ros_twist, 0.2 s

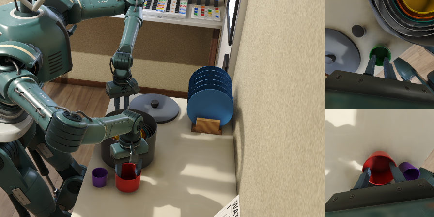R 396 -212 52, 0 0 -100, -87 -50 0, 55. L 323 111 77, 1 0 -100, -87 -50 -1, 22. Base. Camera 518 -1336 1081, -2 83 -56, 99 8 8

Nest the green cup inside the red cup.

right_twist: {linear: {x: 0.000, y: -0.001, z: 0.157}, angular: {x: 0.00, y: 0.00, z: 0.00}}
right_gripper: {position: 0.059}
left_twist: {linear: {x: 0.000, y: 0.000, z: 0.000}, angular: {x: 0.00, y: 0.00, z: 0.00}}
left_gripper: {position: 0.022}
cmd_vel: {linear: {x: 0.000, y: 0.000}, angular: {z: 0.00}}
